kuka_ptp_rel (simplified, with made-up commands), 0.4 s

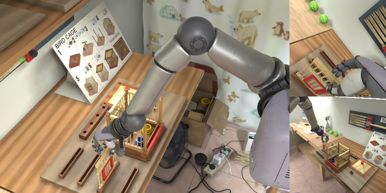R joints 128 -7 13 103 64 22 -46, 544 -66 160, 0 0 -100, 98 -20 0, 25, tips 13 20 105, 20 58 106, 6 58 105, -8 34 56. Torso joints 824. Base. Camera 278 583 1019, 15 -73 -67, -98 -21 0

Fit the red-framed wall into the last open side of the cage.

PTP_REL {A1 0.03, A2 -0.62, A3 0.09, A4 -0.29, A5 0.95, A6 -0.12, A7 -0.35}
GRIP(7.4)
SET_thumb({thumb_x 0.0, thumb_y 8.3, thumb_z 0.0})
SET_index({index_x 0.1, index_y -12.7, index_z -0.8})
SET_middle({middle_x -0.7, middle_y -9.7, middle_z 0.1})
